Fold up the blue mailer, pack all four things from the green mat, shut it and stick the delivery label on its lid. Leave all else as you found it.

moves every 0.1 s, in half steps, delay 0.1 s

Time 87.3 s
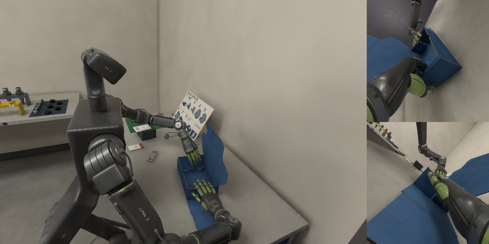C527 R532696414479577560464437569029t556604574i527642597m504653602r482645597l460623585e494653332 L522683478539592494478516596040t515473623i522417625m504418625r488422622l472410609e431643532

Rl501497504 L499506507505498487500
Ri500494507 L501506506505498487500t500498500i500505500m500502500r500501500
L501506506502498486500t500498500i500506500
L499506507500498487500t500496499m500502499r500502500
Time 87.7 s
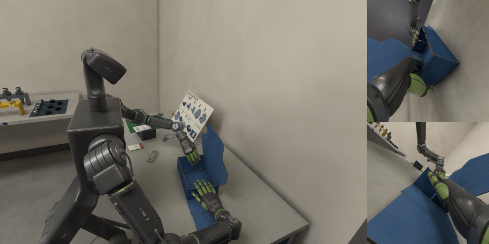C527 R532696414479577560464437569030t556604574i527644597m504653602r482645597l460623585e494653332 L522684479547588496478515596036t515471623i521419625m504420625r488423622l472410609e427644533

L499506507500498487500t500495499i499507500m500503500
Rl501497503 L499506507503498487500t500494498i499507499m500503499r500502499
L500502504503498492500t501495499i500507499m500503500r500502499
Lt501494499i500507499m500503500
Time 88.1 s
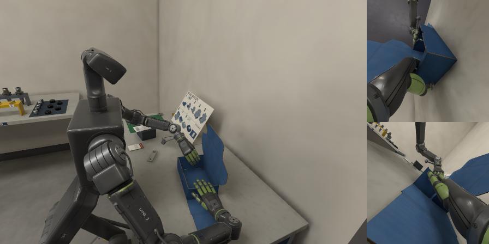C527 R532696414479577560464437569030t556604574i527644596m504653602r482645597l460622586e494653332 L523685481555583498479517596027t515465622i521423625m504423625r488425621l472410609e424644533

L501498502t501495499i500507499m500503500
Lt500494498i499508499m500503499r500501500
Lt500494498i499508499m500504499r500501500
Lt500495498i500508499r500501500
